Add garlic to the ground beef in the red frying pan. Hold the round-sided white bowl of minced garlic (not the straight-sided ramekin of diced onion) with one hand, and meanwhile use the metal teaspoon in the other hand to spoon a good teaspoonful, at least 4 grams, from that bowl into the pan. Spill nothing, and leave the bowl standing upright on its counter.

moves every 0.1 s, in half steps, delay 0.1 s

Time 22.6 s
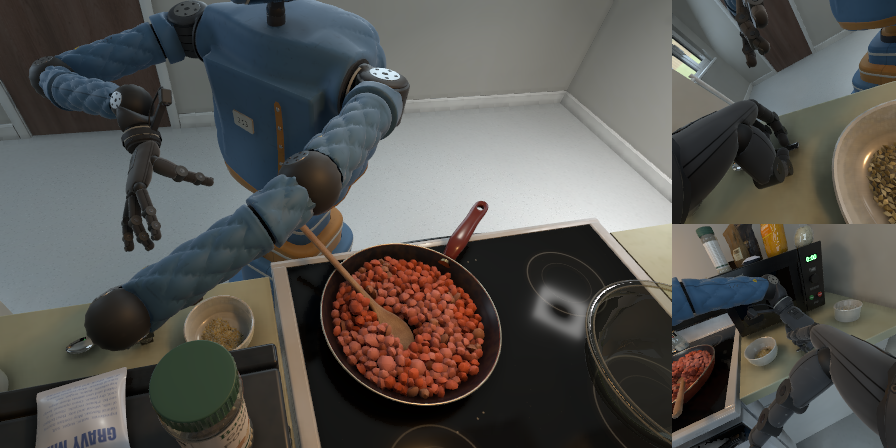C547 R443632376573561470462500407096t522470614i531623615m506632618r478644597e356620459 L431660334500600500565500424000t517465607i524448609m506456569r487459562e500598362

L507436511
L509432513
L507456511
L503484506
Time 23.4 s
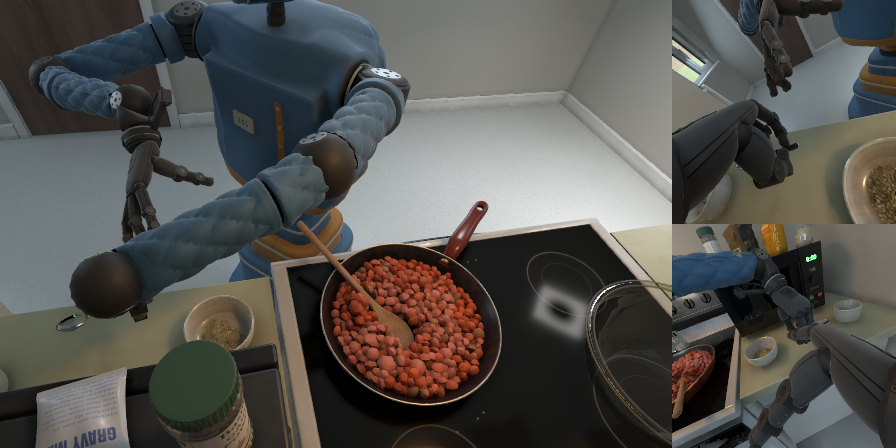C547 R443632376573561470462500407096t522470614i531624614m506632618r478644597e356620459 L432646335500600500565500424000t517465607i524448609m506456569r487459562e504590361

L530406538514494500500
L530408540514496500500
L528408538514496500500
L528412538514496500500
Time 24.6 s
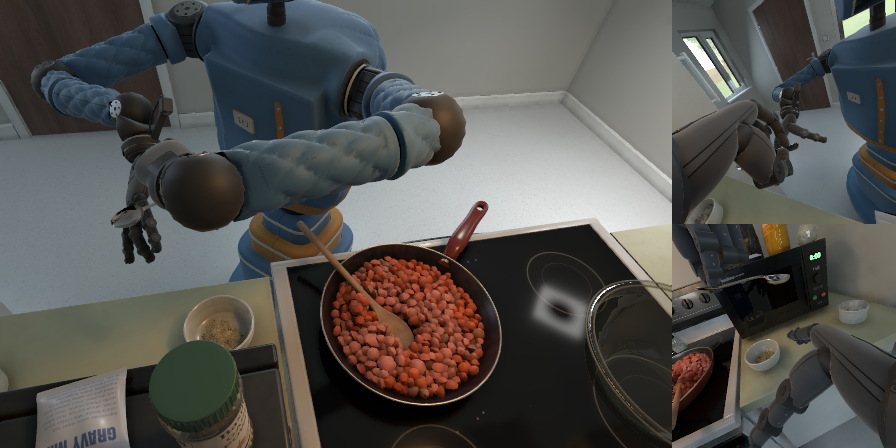C547 R445633369573562471463500407096t522470614i531624614m506632618r478644597e360620454 L459600356495591542574532441000t517465607i524448609m506456569r487459562e539573362

R510500465 L580476520534490504500
R512500465 L579478517532490504500
R513502461 L575480517530490504500
R514502453 L565482516528492501500e556518519
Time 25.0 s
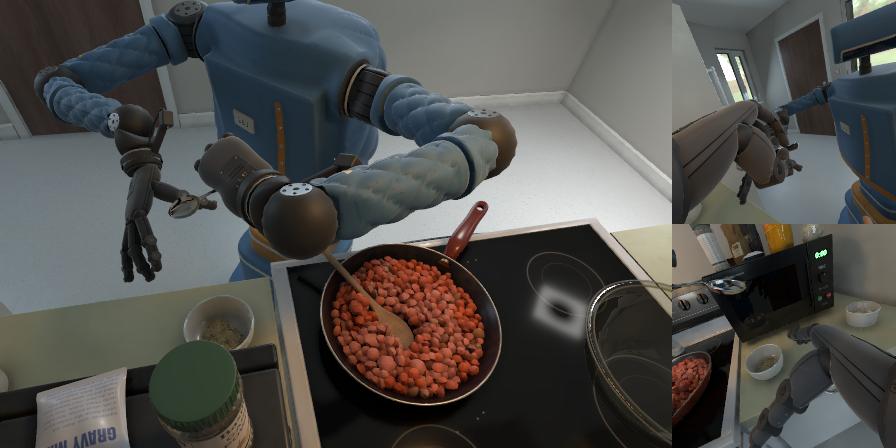C547 R448634360573562471463500407096t522470614i531624614m506632618r478644597e364620448 L477595360488577562577547457000t517465607i524448609m506456569r487459562e558579364

R517502440 L545486511520494500500e537510514
R521504428 L525490509510498501500e519512506
R524504418 L511494507504500500500e506508501
R524506418 L502498504502500500500e496502498
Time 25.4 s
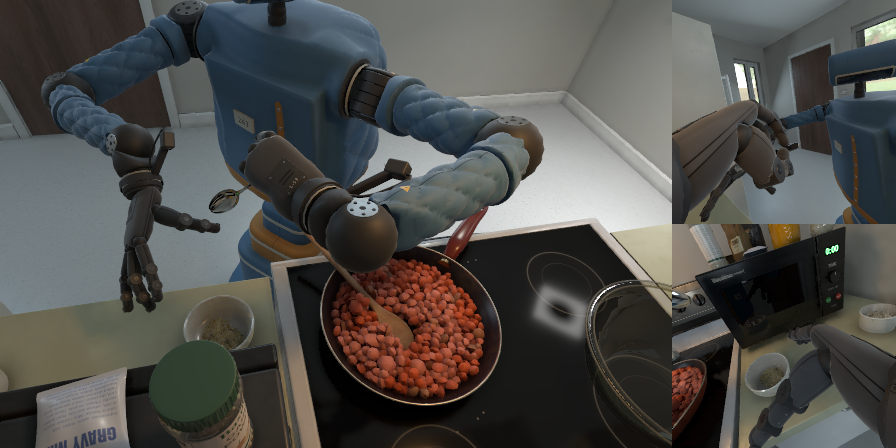C547 R452635347573562471463500407096t522470614i531624614m506632618r478644597e373619440 L488592362483567573578554469000t518465607i524448609m506456569r487459562e568583368

R516502450
R504498486
hold
hold
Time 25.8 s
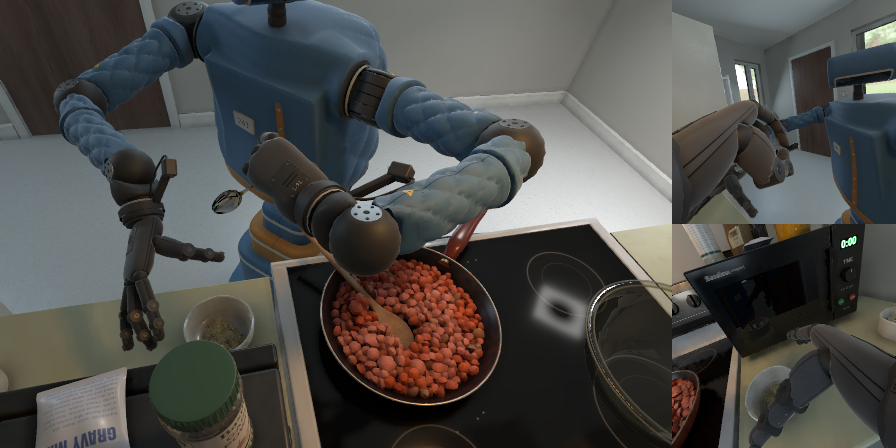C547 R456636335573562471463500407096t522470614i531624614m506632618r478644597e381617433 L488592362483566573578554469000t517465607i524448609m506456569r487459562e569583368

hold
hold
hold
Lt500496499i500504498
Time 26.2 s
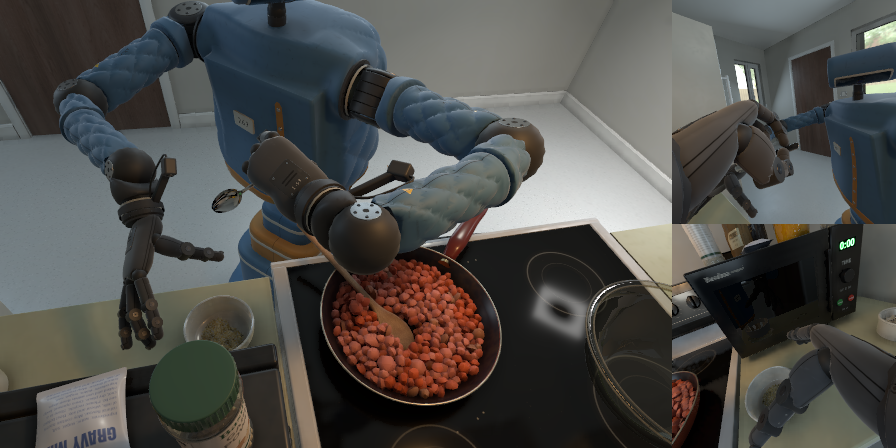C547 R455636335573562470462500407096t522470614i531624614m506632618r478644597e381618433 L488592362483566573578554469000t517465607i524448609m506456569r487459562e569583368

hold
hold
R512524499
R525550495
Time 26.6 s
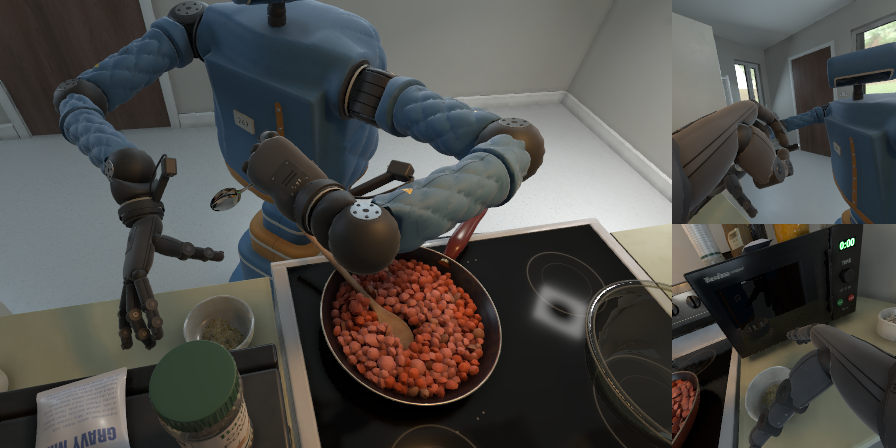C547 R455636335573562470462500407096t522470614i531624614m506632618r478644597e381618433 L488592362483566573578554469000t517465608i524448609m506456569r487459562e569583368

R529558491
R527550493
R525538495
R519526496
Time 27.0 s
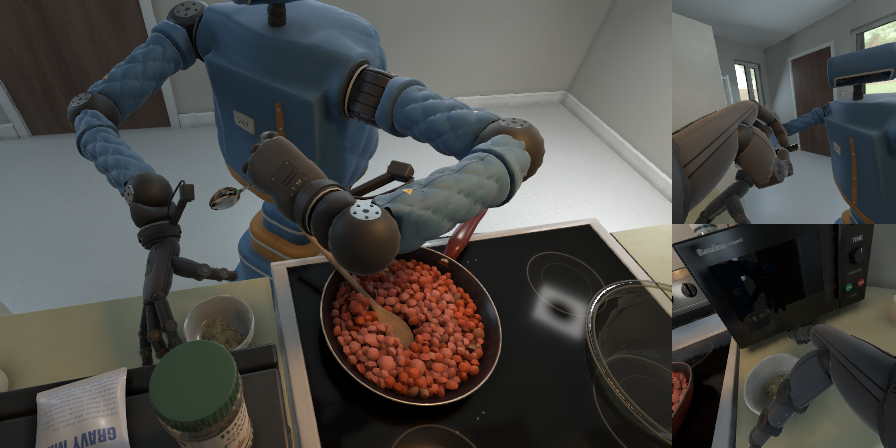C547 R461648333573562471463500407096t522470614i531625614m506632618r478644597e387624431 L488592362483566573578554469000t517465608i524448609m506456569r487459562e569583368

R516522498
R514518498
R508510499i500502499
hold
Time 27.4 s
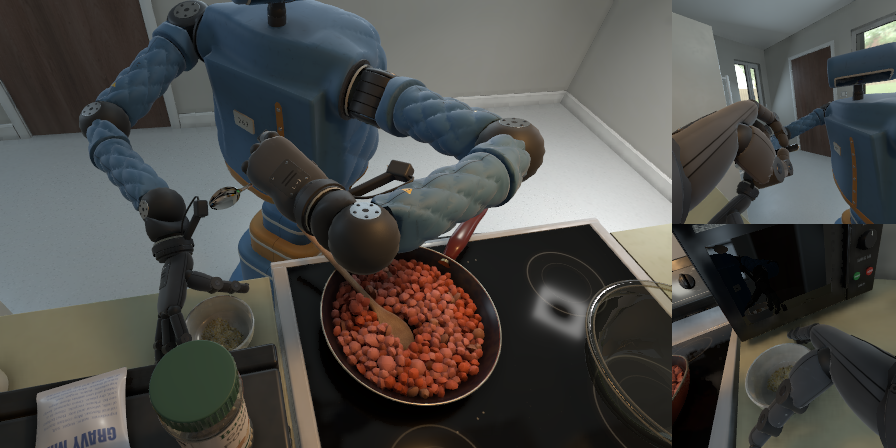C547 R465654331573562470463500407096t522470614i531625614m506632618r478644597e391628430 L488592362483566573578554469000t517465608i524448609m506456569r487459562e569583368

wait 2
R500496504
hold
R498496504
hold
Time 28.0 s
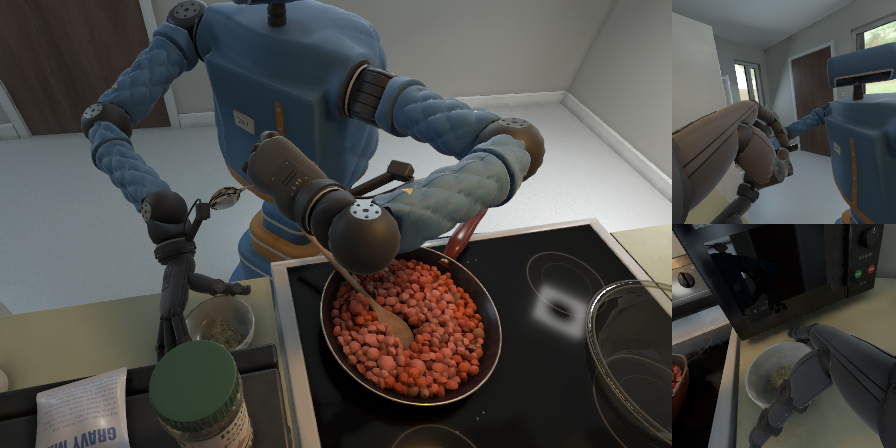C547 R465654331573562470462500407096t522470614i531626612m506632618r478644597e392628430 L488592362483566573578554469000t517465608i524448609m506456569r487459562e569583368

hold
R500496504
hold
Rt499501501i499494504m500492503
Rt498509505i499490506m500483508
Rt498518508i498484508m500483507
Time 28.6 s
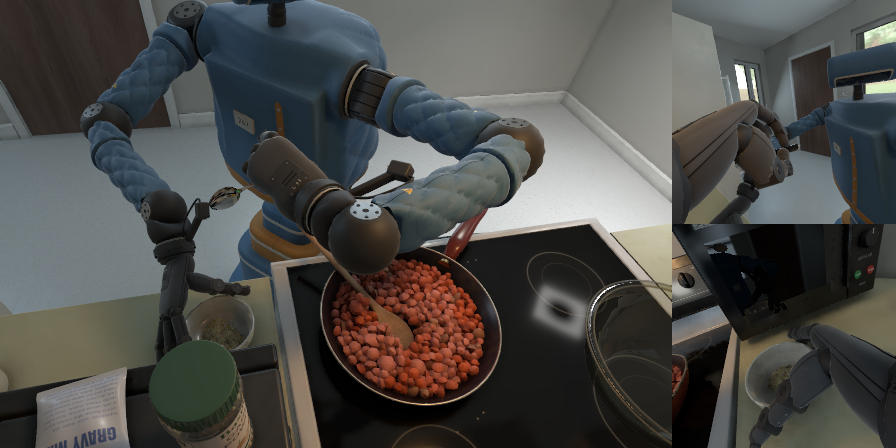C547 R465654331573562470462500407096t522473616i531623615m506627620r478644597e391628430 L488592362483566573578554469000t517465608i524448609m506456569r487459562e569583368

Rt495523506i498484507m500482505
Rt491528506i498483506m500482504
Rt488524505i498483506m500482503
Rt488525506i498483506m500482503 L498498502
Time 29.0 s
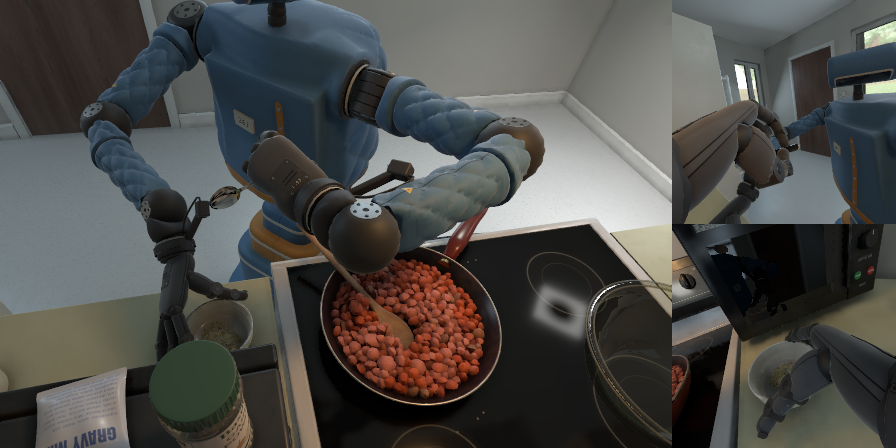C547 R465653331573561470463500407096t517482618i530616618m506612625r478644597e391628430 L488592362483566573578554469000t517465608i524448609m506456569r487459562e569583368

Rt491523505i498482506 Lt501495497i500502499
Rt497521505
Rt502520506m500481503
hold
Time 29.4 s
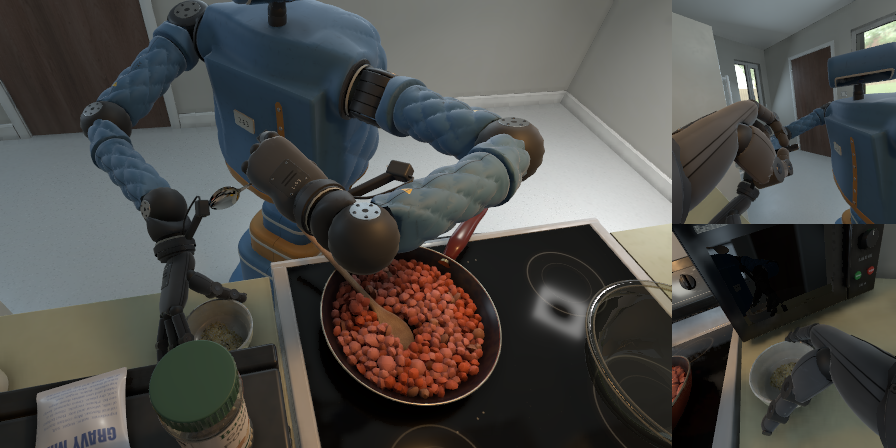C547 R466653331573561470462500407096t513487621i530614619m506610626r478644597e391627430 L488592362483566573578554469000t517465608i524448609m506456569r487459562e568583368

hold
hold
Rt503515504
Rt504515504
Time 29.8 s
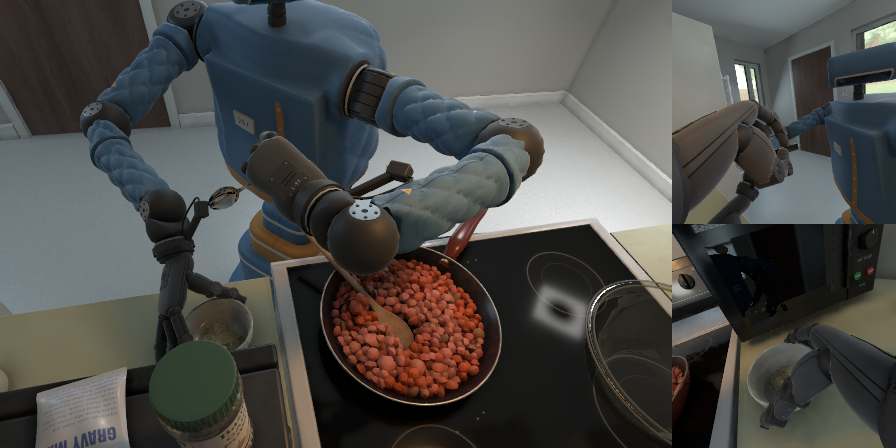C547 R465653331573561470462500407096t516488621i530611620m506607627r478644597e391627430 L488592362483566573578554469000t517465608i524448609m506456569r487459562e568583368

hold
Rt499515504
Rt496516504m500488502
Rt493516504
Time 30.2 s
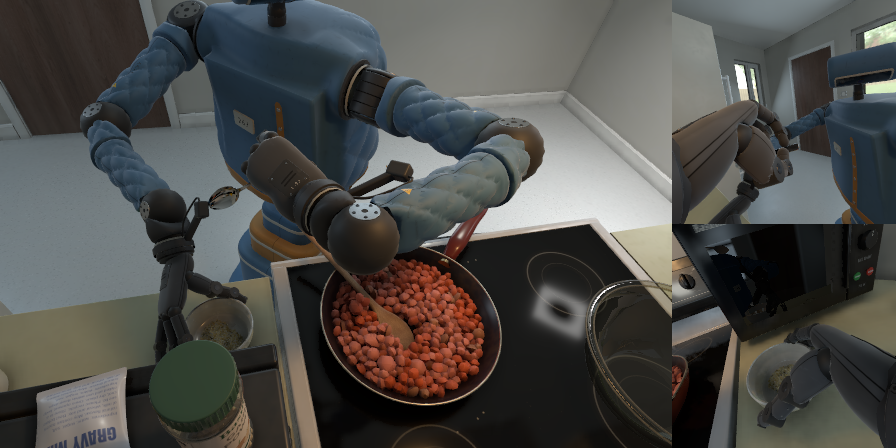C547 R465653331573561470462500407096t518487621i530611620m506606627r478644597e391628430 L488592362483566573578554469000t517465608i524448609m506456569r487459562e568583368

hold
R500490504
R500466504
R500442504
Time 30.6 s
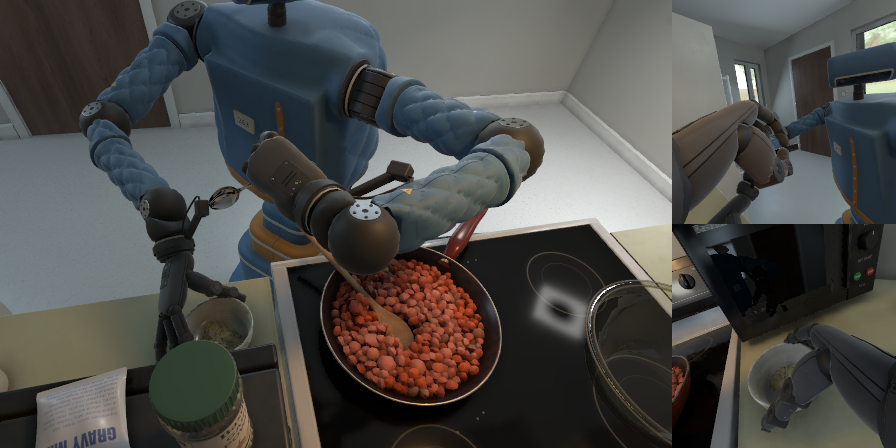C547 R465652331573562471462500407096t512486620i530611621m506607627r478644597e391627430 L488592362483566573578554469000t517465608i524448609m506456569r487459562e568583368

R499430506
R495432509500500502500 L501496508
R488432515501498506500 L501498510504498500500
R477432525503496510500 L500500514508498503500
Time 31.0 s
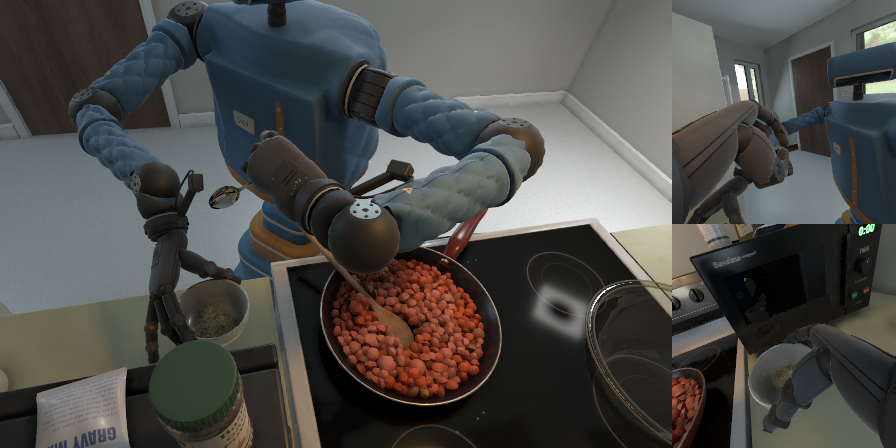C547 R464638332572563471462500407096t511486620i530611621m506608627r478644597e389620429 L488592363483566574578554470000t517465608i524448609m506456569r487459562e569583368

R463432540506496515500 L499500522510496503500
R452434551508494519500 L501500526512496503500
R447434554508492521500 L501500528514496504500
R447436554510492521500 L501502528516494504500
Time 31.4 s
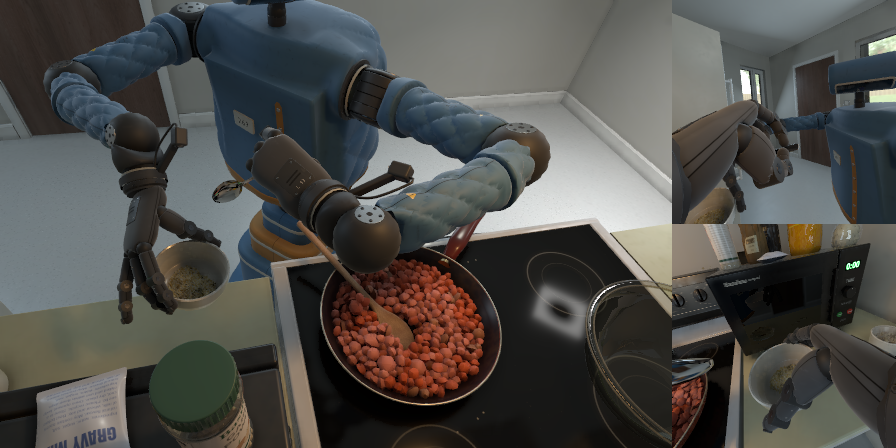C547 R456625341565572476466500406096t511486620i530611621m506608627r478644597e382607432 L488592367480559578578559476000t517465608i524448609m506456569r487459562e572586369

R447438554511492523500 L503502529516494504500
R451446553511492525500 L503500529515494506500
R456458547511494527500 L500500530513494506500
R461472544513494530500 L502502530514496504500
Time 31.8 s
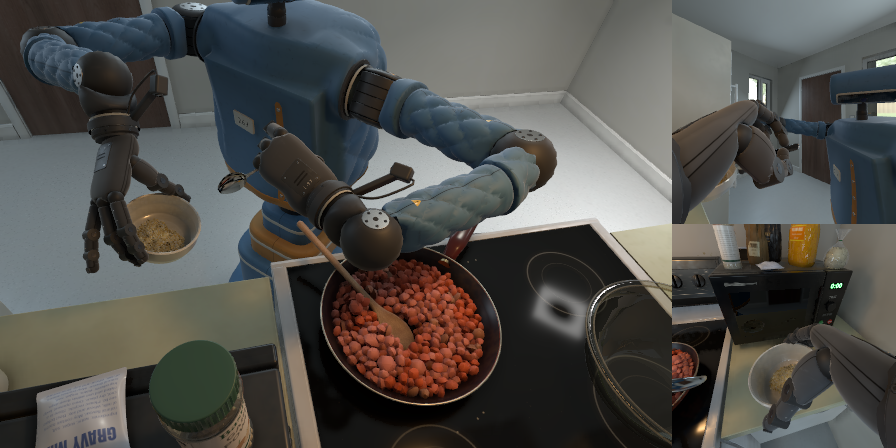C547 R444613352552584485470502404096t511486620i530611621m506607627r478644597e374594438 L488593373474548584576563487000t517465608i524448609m506456569r487459562e578590372

R463482540515494530500 L502502530516496504500
R466488536516496532500 L500502530515496506500
R466490536516496532500 L501502528513494506500
R472490533514496532500 L499502528514494504500
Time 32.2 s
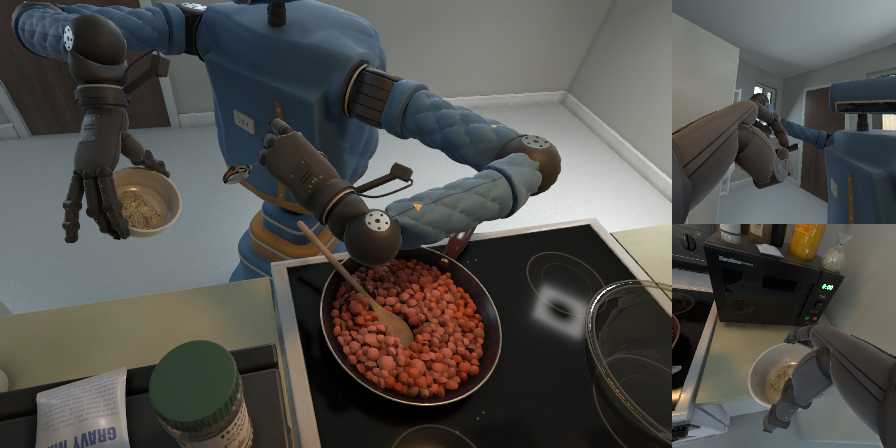C547 R436611360531595497473506404096t511486620i530611621m506607627r478644597e374585441 L488594379470537588574567497000t517465608i524448609m506456569r487459562e582594375

R479492526514496532500 L495504528514496504500
R488494519514498532500 L491504523514496504500
R497496510512498534500 L485504520512496503500
R502498504512498534500 L482506520510496503500
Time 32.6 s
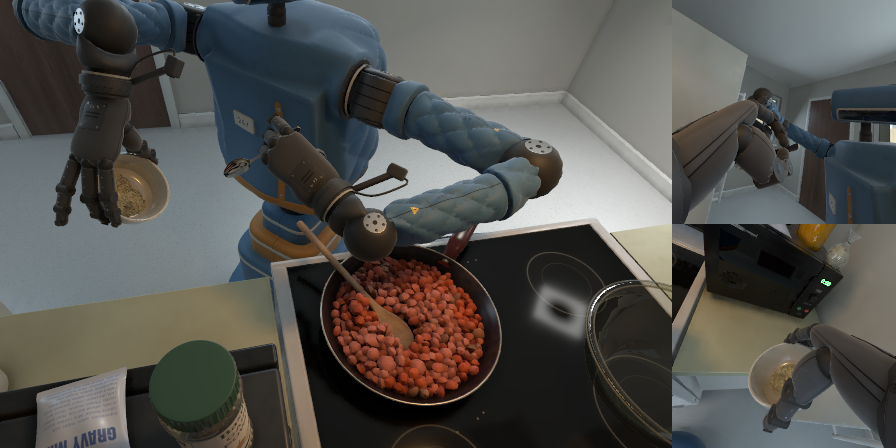C547 R431610365507599508473510404096t511486620i530611621m506607627r478644597e378577440 L487595384466527590572569507000t517465608i524448609m506456569r487459562e586598377

R506498501514500532500 L482506520509496505500
R506500501514500532500 L480506518509496505500
R506500501512498534500 L480506518508496503500
R504500502508498531500 L478506518508496503500
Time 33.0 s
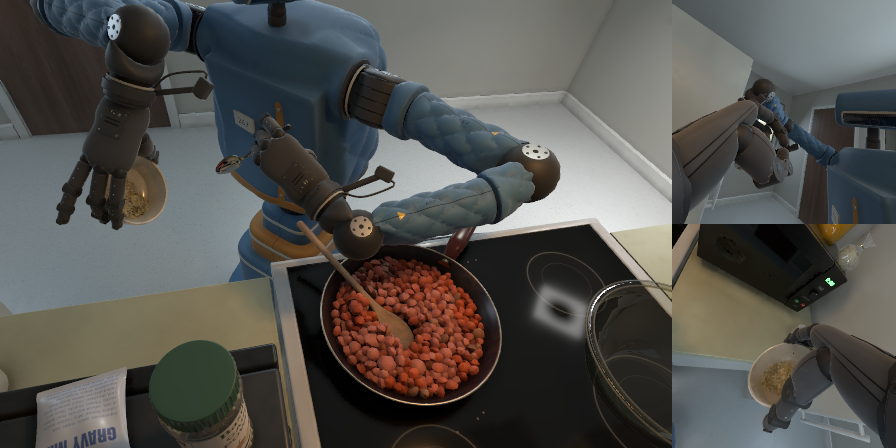C547 R431611365483597519471513405096t511486620i530611621m506607627r478644597e390572436 L483596387462519591570570514000t517465608i524448609m506456569r487459562e585599376

R504500502505496525500 L478504516508498503500
R502498504496492518500 L477502511508498503500e482492484
R501496506487488509500 L475500503506498503500
R499496510478486499500 L476498499504498502500
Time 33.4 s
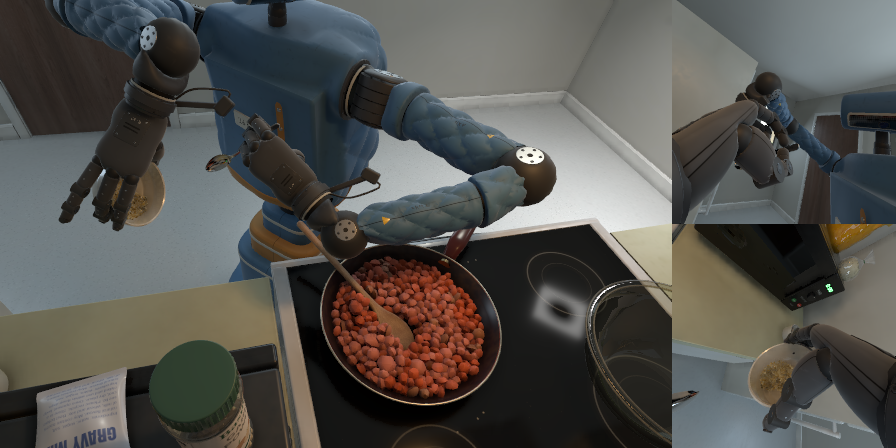C547 R432611365466592518473509404096t511486620i530611621m506607627r478644597e397569434 L478597389461513591568571519000t517465608i524448609m506456569r487459562e582598374

R499496510473482493500 L474500497504498502500
R499496510473480493500 L474498495504498502500
R497496510473482493500 L474498495504498502500
R499496512473482491500 L477498493504498502500
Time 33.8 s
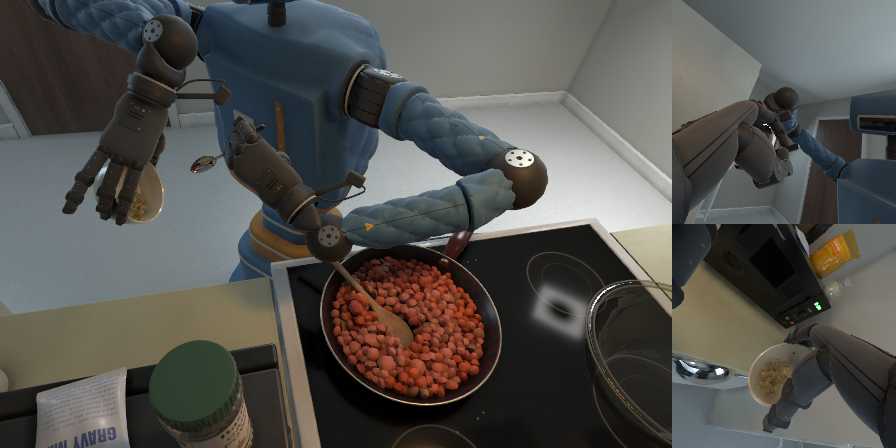C547 R431611366468595495487490401096t511486620i530610621m506607627r478644597e387569439 L472597388459509591566572522000t517465608i524448609m506456569r487459562e577598370

R499496512471480491500 L477498493504498500500
R497496510471480493500 L474498495504498500500
R497498510473482493500 L474498495504498502500
R497498510473482491500 L474498495504498502500
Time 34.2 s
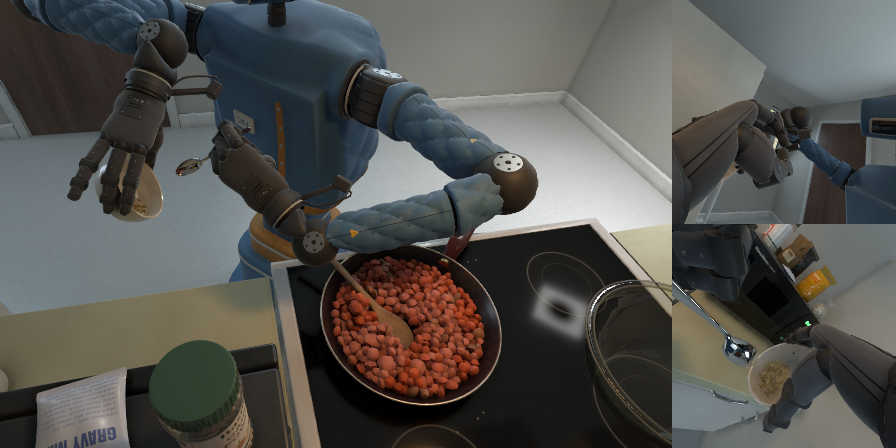C547 R431611367477592470500469405096t511486620i530610621m506607627r478644597e376572445 L467598386458506591565571526000t517465608i524448609m506456569r487459562e572597367

R497498510473480491500 L476498495504498502500
R497498510479486493500 L480498498
R499498508490494499500 L490498501502500500500
R502496504498498500500
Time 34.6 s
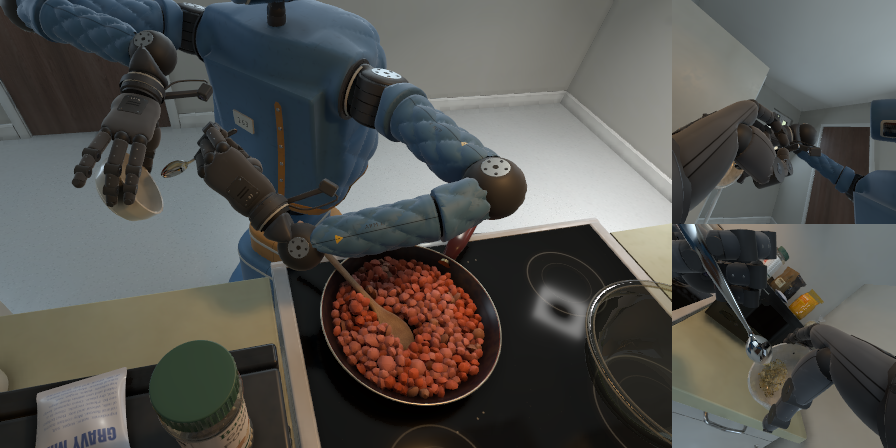C547 R431611367486587452508453412096t511486620i530610621m506607627r478644597e367578450 L462598384457503590564572528000t517465608i524448609m506456569r487459562e568598364

hold
hold
hold
hold
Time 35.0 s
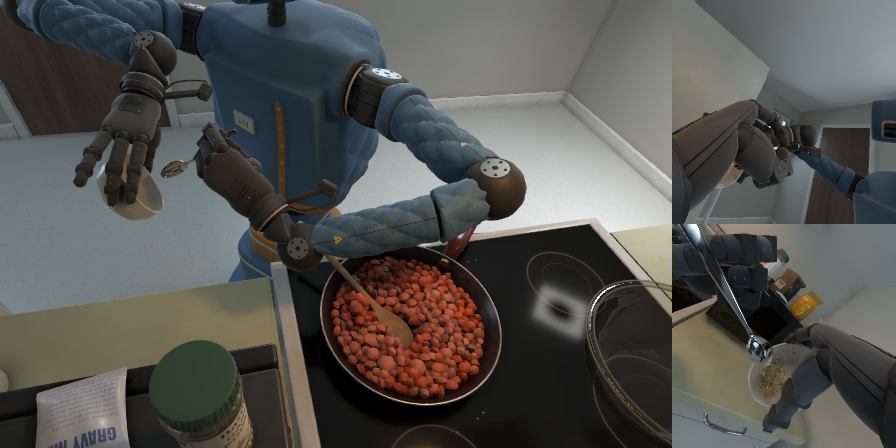C547 R431611367486587452509453412096t511486620i530610621m506607627r478644597e366579451 L462598384457503590564572528000t517465608i524448609m506456569r487459562e567598364

hold
L480510498502498502500
L460522495505498505500
R498498502 L454528495507498505500
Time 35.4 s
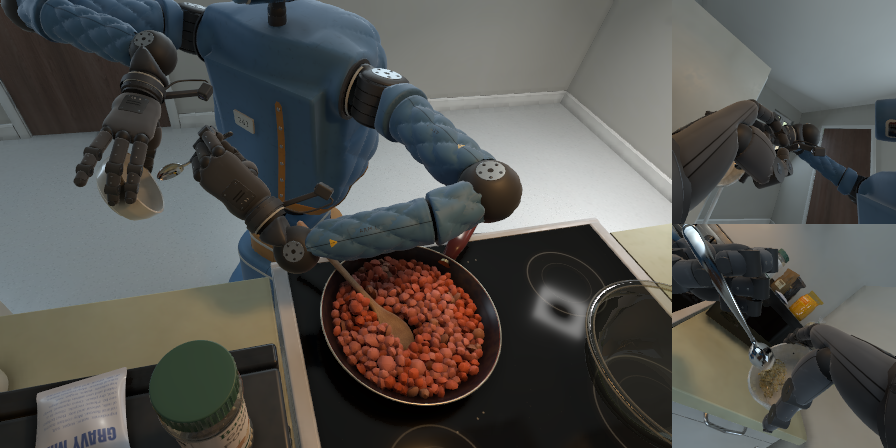C547 R431611367486587452509453412096t511486620i530610621m506607627r478644597e366579450 L459599383456501590563572530000t517465608i524448609m506456569r487459562e566599363

L462526498505498505500
L473522503e461510485
L483520504
L489520505498500500500
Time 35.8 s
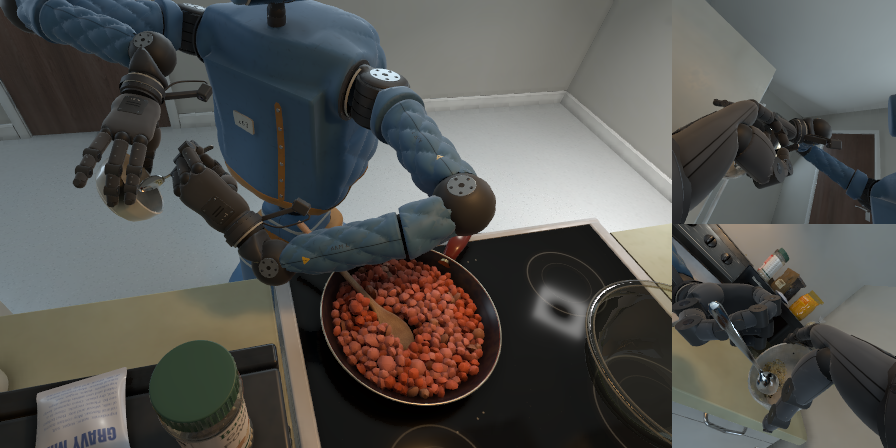C547 R431611367486587452509453412096t511486620i530610621m506607627r478644597e366579450 L452605383456497590561572532000t517465608i524448609m506456569r487459562e556602359

L494516503496502498500
L498510502487504494500
L500506500477508489500
L502504496471510487500
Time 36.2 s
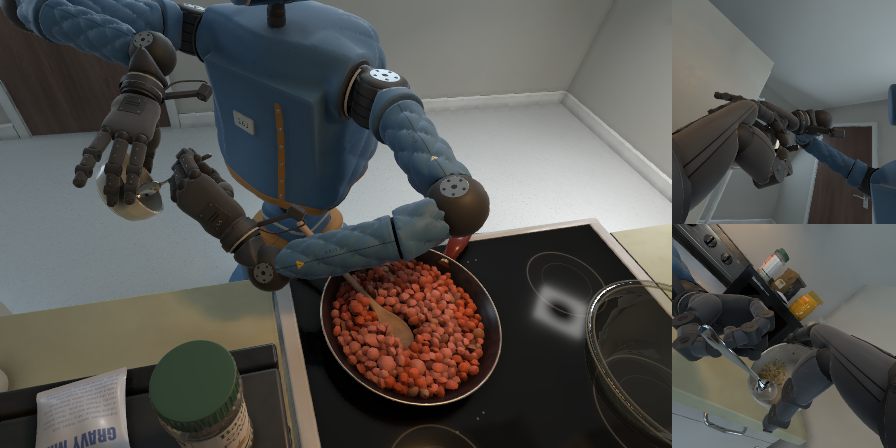C547 R431611367486587452509453412096t511486620i530610621m506607627r478644597e366579450 L451609382458504591563573526000t517464607i524448609m506456569r487459562e554602358

L504502496469512486500
L505500495467512486500
L505500495467510488500
L505498495467510488500
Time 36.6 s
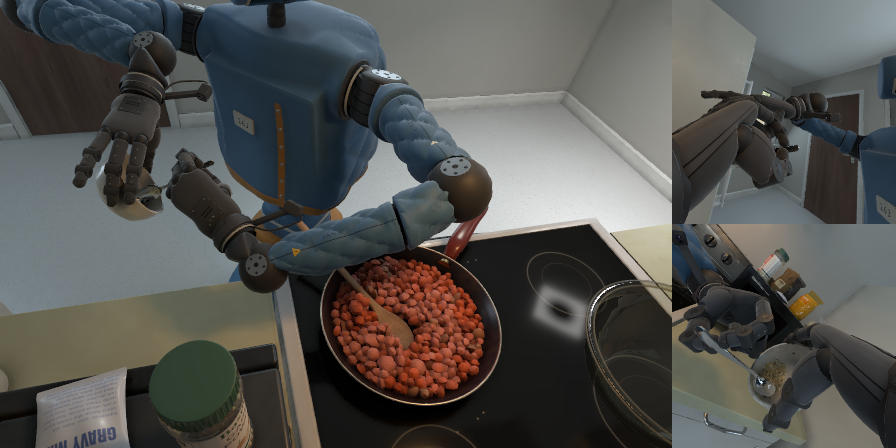C547 R431611367486587452509453412096t511486620i530610621m506607627r478644597e366579450 L452611381468529590572569503000t516464607i524448609m506456569r487459562e552594359

L504498496467512486500
R500496504 L503498494467512488500e477454505
L503500494467510488500
L502498496467510488500e479470504
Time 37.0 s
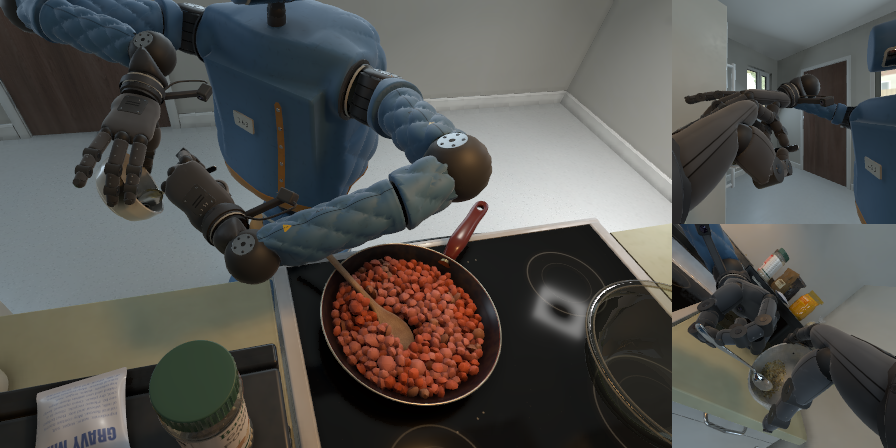C547 R431611367486587452509453412096t511486620i530610621m506607627r478644597e366579450 L453612378478553582577560481000t516464607i524448609m506456569r487459562e549585360

L502498496467510488500
L502498496467508490500t502497499i500504498
L502498496467508490500
L502498496465508490500
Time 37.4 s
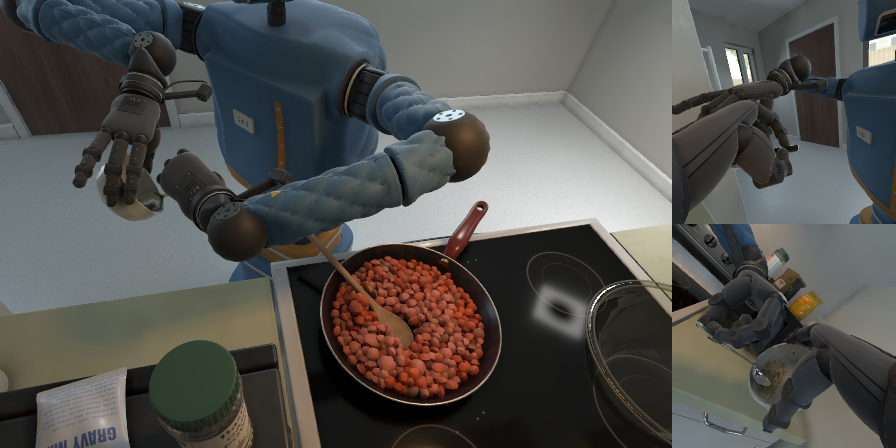C547 R431611367486587452509453412096t511486620i530610621m506607627r478644597e366579450 L454614376489573567580546462000t516465607i524448609m506456569r487459562e546578361

L502498496465510490500
L502498496467510492500
L502496496467510492500e485482506
L503496494465508492500
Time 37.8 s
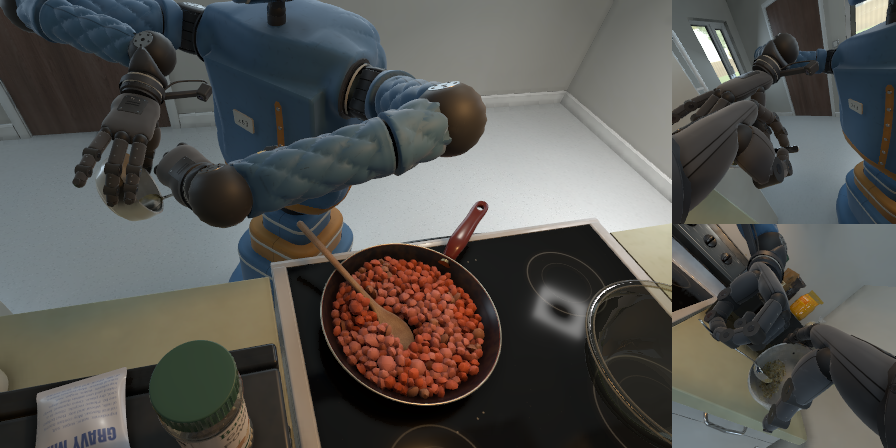C547 R431611367486587452509453412096t511486620i530610621m506607627r478644597e366579451 L455614374499589546579529446000t516465608i524449609m506456569r487459562e543570364

L503498494465508492500e487480509
L502496496467510492500
L503496494466510494500
L503498494466510494500
